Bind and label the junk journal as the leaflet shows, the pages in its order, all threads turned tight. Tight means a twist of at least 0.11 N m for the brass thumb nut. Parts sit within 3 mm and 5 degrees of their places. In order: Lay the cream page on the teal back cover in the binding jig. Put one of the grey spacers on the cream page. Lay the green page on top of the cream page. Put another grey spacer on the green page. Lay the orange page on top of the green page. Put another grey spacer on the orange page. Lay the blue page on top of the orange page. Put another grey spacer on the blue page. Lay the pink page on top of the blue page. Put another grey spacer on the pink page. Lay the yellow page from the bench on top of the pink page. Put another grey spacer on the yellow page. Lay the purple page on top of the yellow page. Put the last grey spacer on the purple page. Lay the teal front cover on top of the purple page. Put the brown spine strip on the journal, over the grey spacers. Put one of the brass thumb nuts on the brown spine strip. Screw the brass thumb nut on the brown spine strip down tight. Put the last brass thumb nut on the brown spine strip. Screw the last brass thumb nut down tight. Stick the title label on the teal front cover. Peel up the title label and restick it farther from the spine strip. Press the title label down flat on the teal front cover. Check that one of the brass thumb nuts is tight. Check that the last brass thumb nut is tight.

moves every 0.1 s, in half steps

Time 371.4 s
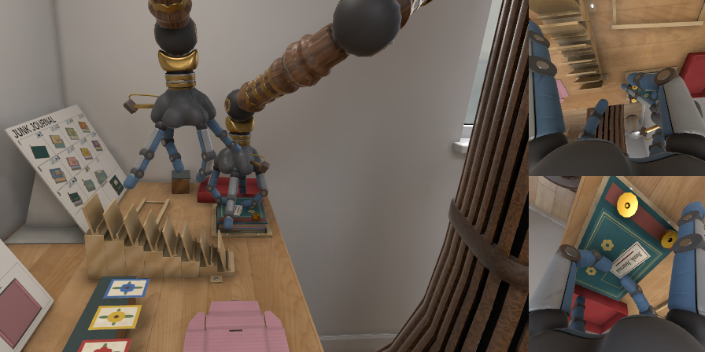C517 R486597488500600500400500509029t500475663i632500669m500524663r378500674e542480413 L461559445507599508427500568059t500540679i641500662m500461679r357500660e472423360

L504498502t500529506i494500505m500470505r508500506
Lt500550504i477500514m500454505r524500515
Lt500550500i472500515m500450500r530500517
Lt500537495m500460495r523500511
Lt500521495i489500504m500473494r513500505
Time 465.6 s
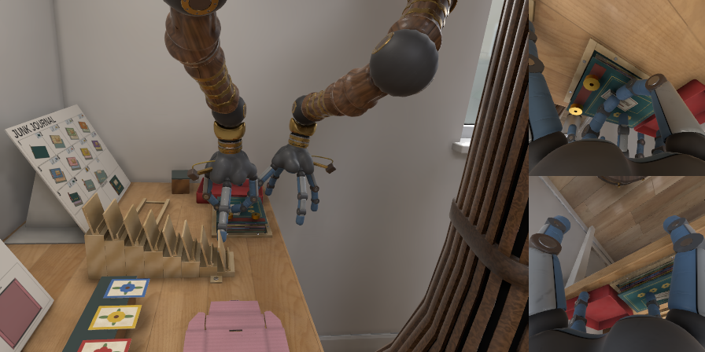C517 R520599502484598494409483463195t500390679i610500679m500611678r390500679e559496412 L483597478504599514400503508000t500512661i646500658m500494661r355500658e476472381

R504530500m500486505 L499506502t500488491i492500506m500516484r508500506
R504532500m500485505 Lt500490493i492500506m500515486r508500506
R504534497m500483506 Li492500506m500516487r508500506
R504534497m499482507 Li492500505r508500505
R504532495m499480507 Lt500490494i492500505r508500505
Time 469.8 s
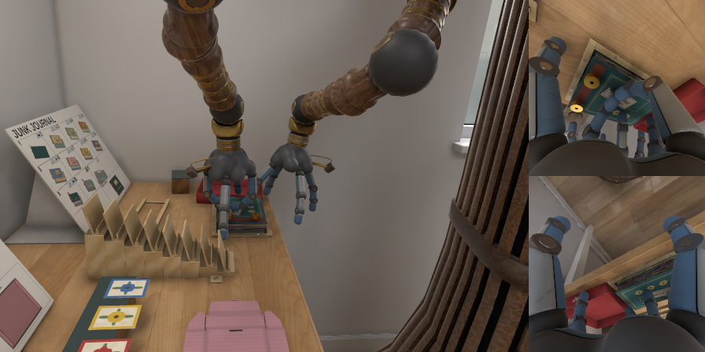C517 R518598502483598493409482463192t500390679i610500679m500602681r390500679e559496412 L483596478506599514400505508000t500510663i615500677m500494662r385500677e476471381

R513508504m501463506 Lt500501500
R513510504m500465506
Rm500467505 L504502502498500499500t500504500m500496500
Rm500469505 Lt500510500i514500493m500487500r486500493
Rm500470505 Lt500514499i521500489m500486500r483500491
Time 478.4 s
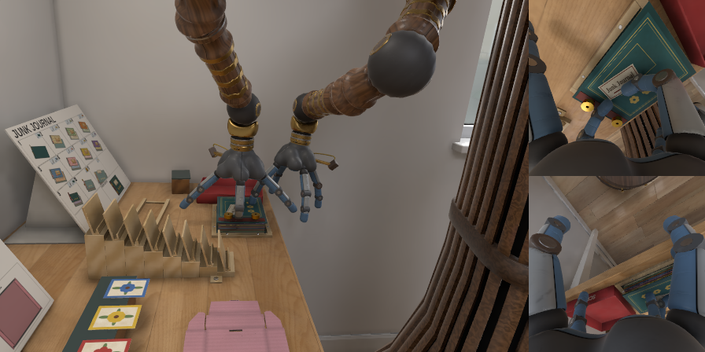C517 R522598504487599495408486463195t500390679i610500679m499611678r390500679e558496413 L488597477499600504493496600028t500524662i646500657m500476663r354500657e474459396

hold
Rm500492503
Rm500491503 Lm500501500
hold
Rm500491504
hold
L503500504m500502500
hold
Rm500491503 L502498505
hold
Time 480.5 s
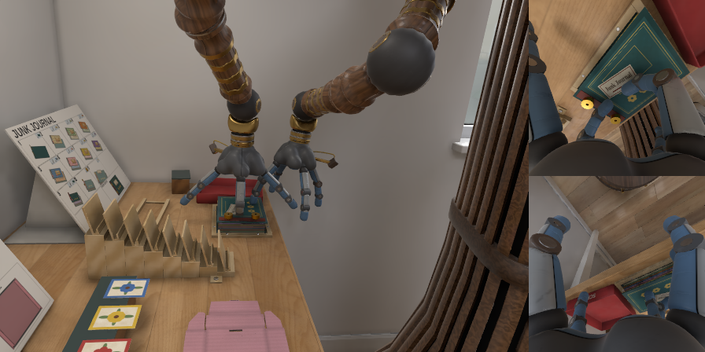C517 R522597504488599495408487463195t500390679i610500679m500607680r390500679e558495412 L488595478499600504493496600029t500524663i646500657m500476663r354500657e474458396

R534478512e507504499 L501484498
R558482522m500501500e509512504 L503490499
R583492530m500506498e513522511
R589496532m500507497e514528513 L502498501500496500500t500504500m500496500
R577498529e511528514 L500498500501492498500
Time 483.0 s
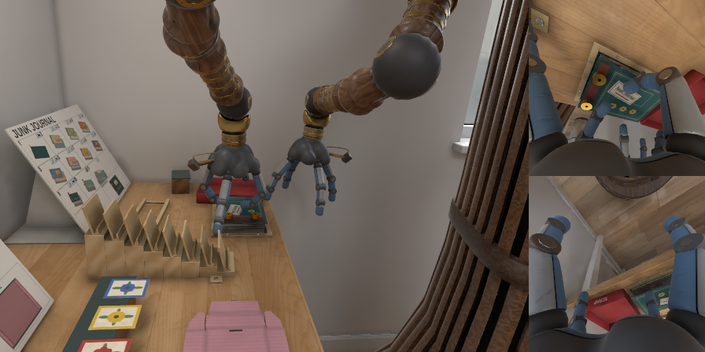C517 R530594506491599496408490463195t500390679i610500679m500610679r390500679e561497412 L484592475502599513401500515037t500529663i646500657m500472663r354500657e476470377

R425506470e484478492 L500510500501486498500
R448508479e487488498 L502514501
R470512488 L502514501
R491518496
R500520500
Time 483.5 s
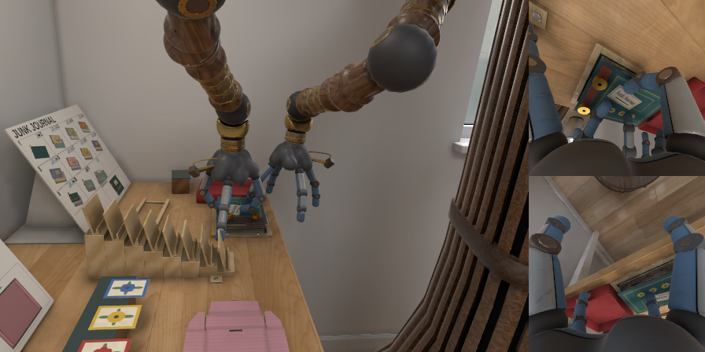C517 R520597502490599496408490463195t500390679i610500679m500610679r390500679e558494411 L484595475502599514401500511037t500529663i646500657m500472663r354500657e476473376

R504520502
R502518501 L502500501
Rm499496502
hold
R503510499m499495502
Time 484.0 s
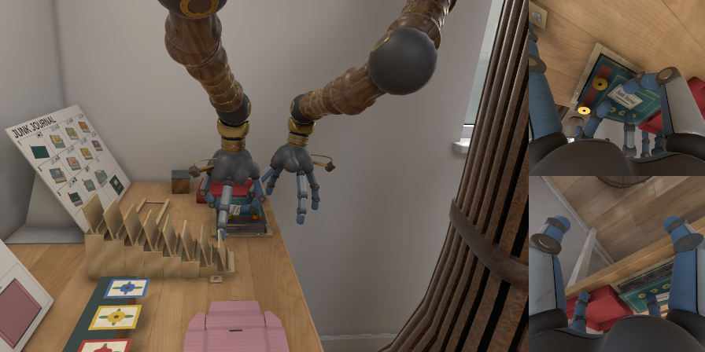C517 R520598502486599495408485463195t500390679i610500679m501613677r390500679e558495412 L484595475502599514401500511037t500529663i646500657m500472663r354500657e477473376

Rm499494502
Rm499494503
Rm499493503 L500504500500498500500
L500508500
Rm499492503 L500508500
Rm499492504 L500506500
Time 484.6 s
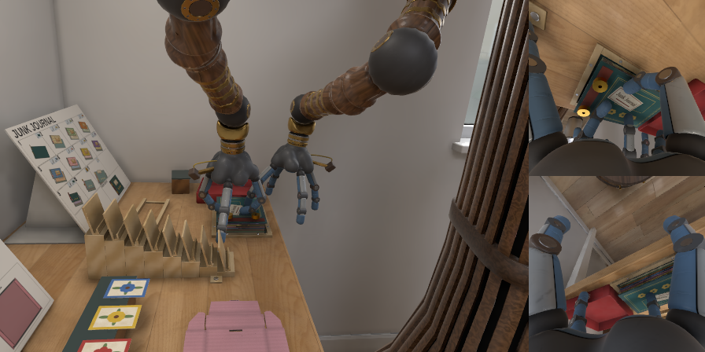C517 R520598502486599495408485463195t500390679i610500679m500612678r390500679e558495412 L484597475502599514400500510037t500529663i646500657m500472663r354500657e477474376

Rm499492504 L500506500
Rm499491504 L502506501
hold
Lt500500501m501500501
Rm499490504 Lt500499501
Lt500499500i498500502m500502499r502500502
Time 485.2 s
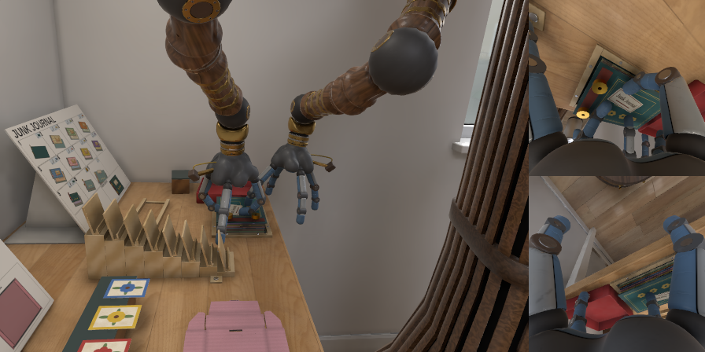C517 R520598502486599494408485463195t500390679i610500679m500612678r390500679e558495412 L484597475502599514400500510035t500527662i646500657m500472662r354500657e477474376

Rm499489504 Lt500497499i493500506m500505498r507500506
Li493500506m500505498r508500506
Li492500506r508500506
Lt500499500i492500506m500504499r508500506
Rm499489503 Lt500499500i492500506r508500505
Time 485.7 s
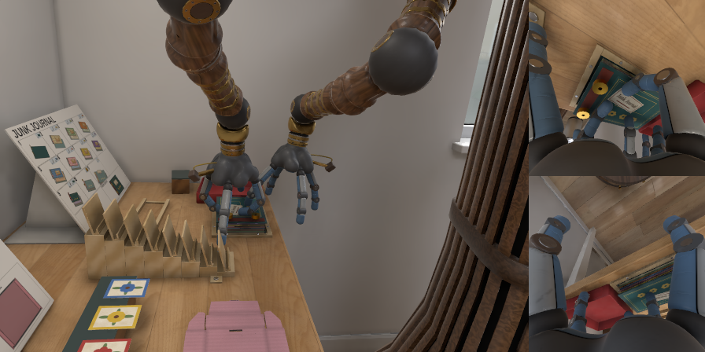C517 R520598502486599494408485463195t500390679i610500679m500611679r390500679e558495412 L484598475502599514400500510030t500525661i635500666m500475661r365500666e477474376

Li492500505r508500505
Rm499488504 L500504500t500498500i492500505r508500505
L500510500i492500505r508500505
L500514500i492500505m500504498r508500505
L502518501i492500504r509500504
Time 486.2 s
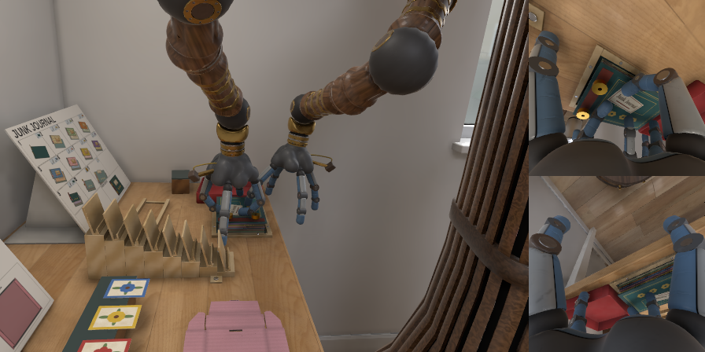C517 R520598502486599495408485463195t500390679i610500679m499611678r390500679e558495412 L484598475501599514400500510030t500524660i623500674m500474660r378500674e477475376

Rm500487505 L502520501i495500502r508500504
hold
Li496500501
Rm500486505
hold
Lt500496499i504500499m500510497r497500499
Rm500486505 Lt500491496i505500498m500517492r496500498
Lt500489494i502500499m500520489r499500499
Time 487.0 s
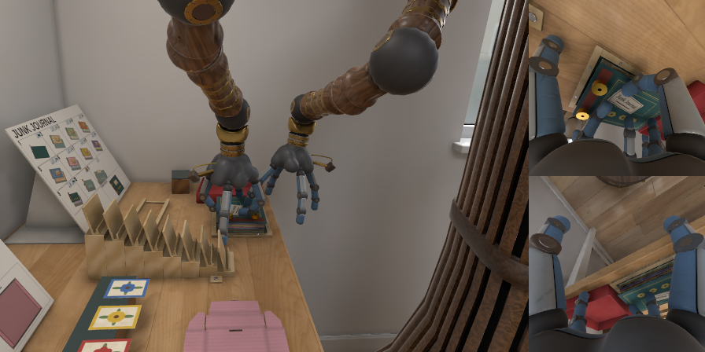C517 R519598502486599494408485463195t500390679i610500679m500611678r390500679e558495412 L484598475501599514400500510031t500524660i618500676m500474660r382500676e477475377

Li498500501r502500500
Rm500485505 L502516501r503500501
L502512501i497500501r502500501
L502506501
Rm500485505 L502504501
L502502501
L502500501
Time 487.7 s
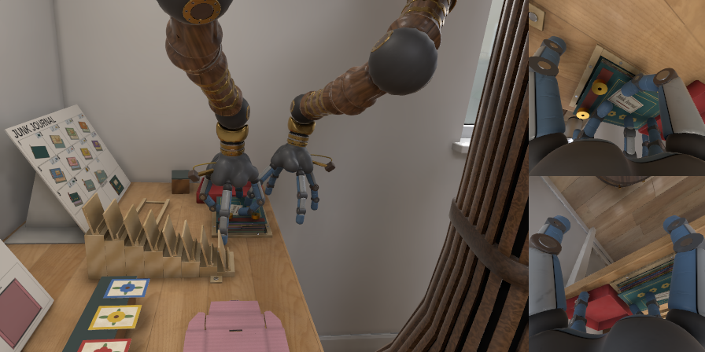C517 R519598502486599494408485463195t500390679i610500679m500610679r390500679e558495412 L484598475502599514400500510030t500524661i616500677m500475661r384500676e477475376

R506512501 L502498501
L502496501
Lt500490493i499500501m500517488r501500501
Lt500493495i498500501m500511492r503500501
Rm499485505 Lt500496497m500508495
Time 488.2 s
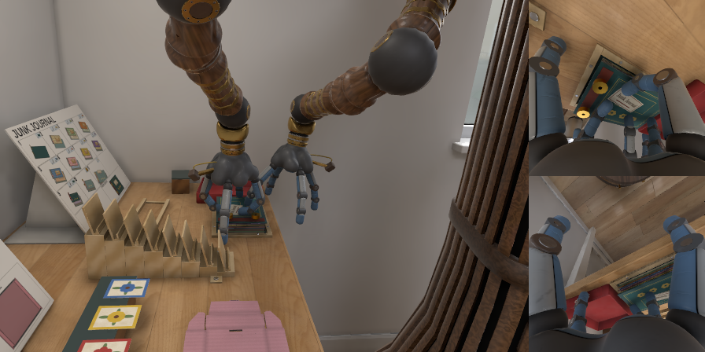C517 R519598502486599494408484463195t500390679i610500679m500610679r390500679e558495412 L484597475502599514400500510030t500524662i615500677m500475662r384500677e477474376

Li499500500r501500500
Li501500500
Lt500494497m500509495r498500500
Rm499484505 L502496501
hold
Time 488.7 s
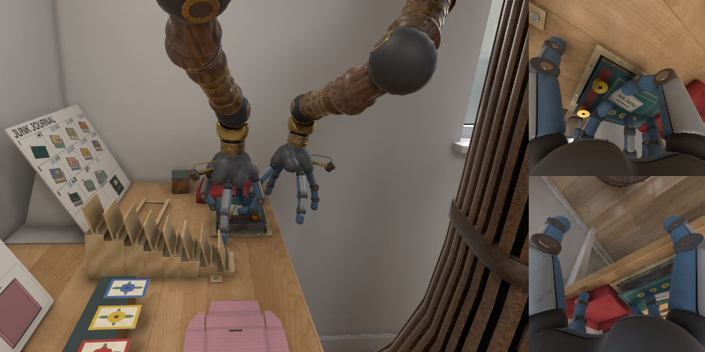C517 R519598502486599494408484463195t500390679i610500679m500610679r390500679e558495412 L484597475502599514400500510029t500524662i615500677m500475662r384500677e477474376

hold
hold
L502498501
L502496501
hold
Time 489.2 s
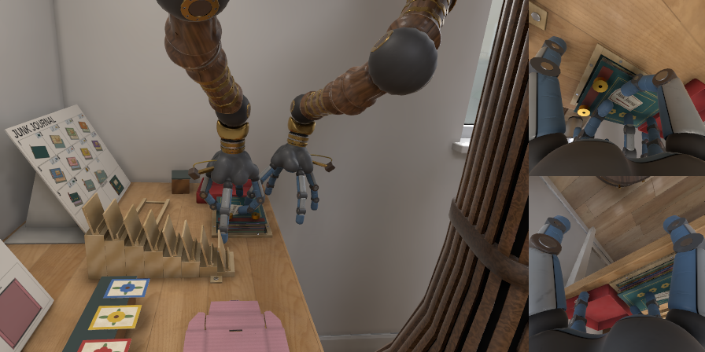C517 R519598502485599494409484463195t500390679i610500679m500610679r390500679e558495412 L484596475502599514400500510027t500523661i615500677m500476662r384500677e477474376

hold
Lt500494496m500510494
Li501500499r499500499
Rm500485506 Lt500496499i502500499m501505499r498500499
L502500501t500497500
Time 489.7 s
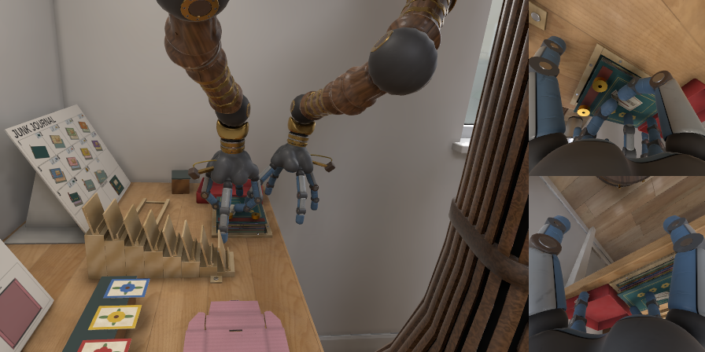C517 R519598502485599494409484463195t500390679i610500679m500610679r390500679e558495412 L484596475502599514400500510011t500516657i616500677m499486656r384500677e477474376

L502498501t500497501i501500500r499500500
Li499500500m501502501r501500500
Lt500501503i498500501m501498503r502500501
Rm499485504 Lt500503504i499500500m501496505r501500500
Li503500499m501496504r497500499
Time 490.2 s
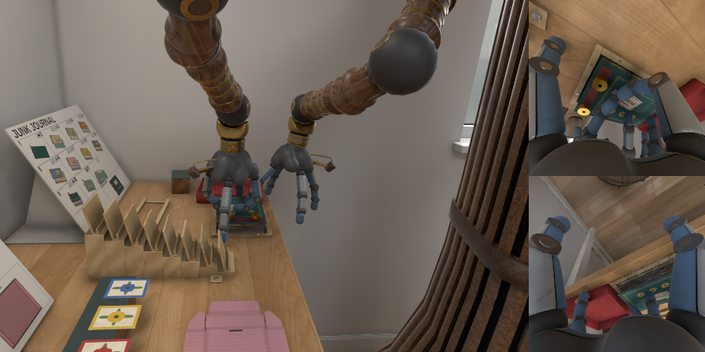C517 R519598502485599494409484463195t500390679i610500679m500610679r390500679e558495412 L484596475502599514400500510009t500515660i616500677m499487658r384500677e477473376

Rm499485504 Lt500501501m501499501
L502500501500498504500i504500498m500499501r496500498
L504500502500498509500t500499500m500500501
L503502499500498513500t500500501i499500500r501500500
L502502501503498517500t500501500i498500501m500499500r502500501e499498506
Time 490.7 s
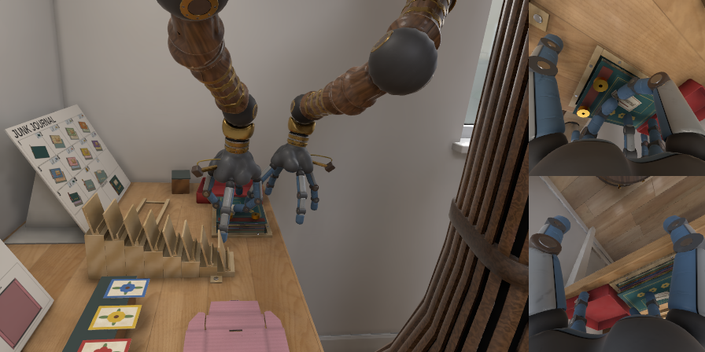C517 R519598502485599494409484463195t500390679i610500679m500610679r390500679e558495412 L483596475494599514401493508008t500515661i619500675m499488659r381500675e477473376

L502500501502498519500t500502500m500498500
L499498502500498522500t500503500m501497500
L499498502503498521500t500502500
L502498501502498519500
L502498501501498512500
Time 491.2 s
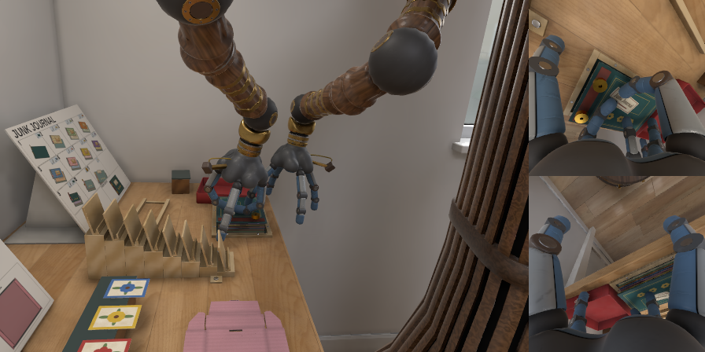C517 R519598502485599494409484463195t500390679i610500679m500610679r390500679e558495412 L483595475476596516403475506014t500518661i618500676m499485659r382500676e477475377

hold
hold
L502500501
hold
Lm501500500
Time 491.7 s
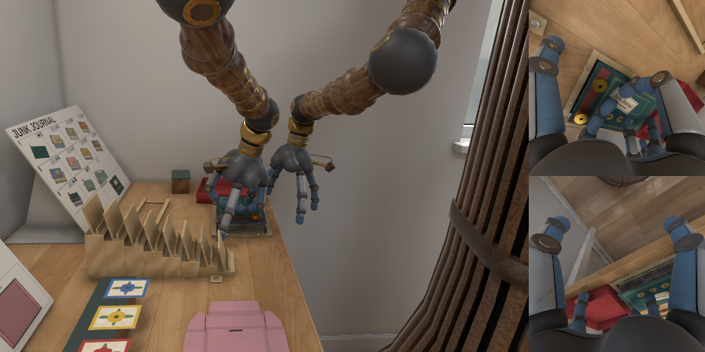C517 R519598502485599494409484463195t500390679i610500679m500610679r390500679e558495412 L482595475475596516404474506015t500518661i618500676m499484659r382500676e477475377

Lt500500502i528500481m501495504r472500481
L504504500498500495500t500501501i527500482m501497503r473500482
L506508501499502488500t500499500i516500490m501500502r484500490
L506510501499502484500t500499499i497500502r503500503
L506510501497502483500t500498499i494500504m500500502r508500506
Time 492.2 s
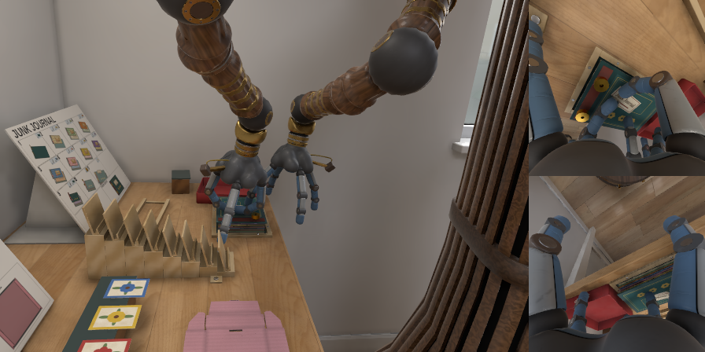C517 R519598502485599494409484463195t500390679i610500679m500610679r390500679e558495412 L484596475484598515402483507011t500518661i638500664m499488657r361500664e477475377

L504508500498502486500t500498499i493500505e497492505
L504508502501502489500i495500504m501498503r504500503
L502506501t500498499i495500504m501498503r507500505
Rm499486505 L502506501499500497500i493500505m500498503r508500505
Li492500505m500498503r505500503
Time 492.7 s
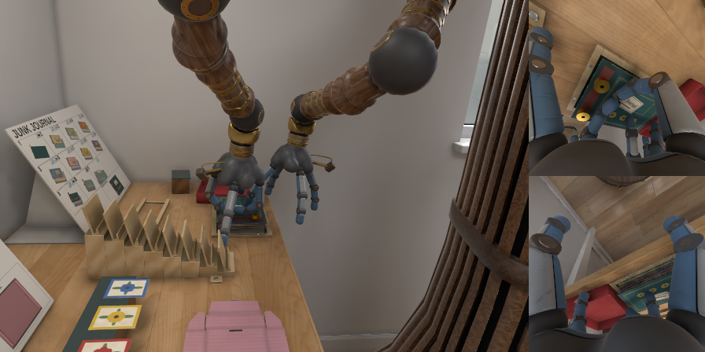C517 R519598502485599494409484463195t500390679i610500679m500610679r390500679e558495412 L484598475491598515401490508006t500515660i630500669m500490656r371500671e477473377

Lt500500501i492500505m500496504r503500502
Li497500502r502500501
Li501500499m500496504r501500500
Li505500497m500497504r498500498
Rm499485505 L504502500499502497500i507500495r494500496
